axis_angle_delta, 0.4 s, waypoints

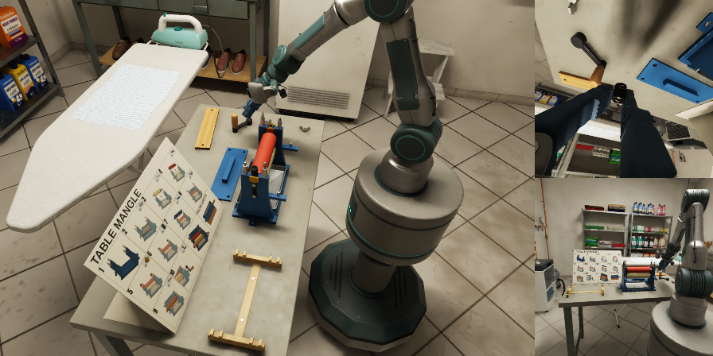R 588 -142 136, 53 11 -84, -16 99 3, 18. Base. Camera 320 943 919, 12 -70 -71, -98 -19 2

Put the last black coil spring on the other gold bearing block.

position: -4.4 4.1 10.4; rotation: 0.04 -0.05 -1.00 7.5; gripper: 0.0
base: 0.0 0.0 0.0
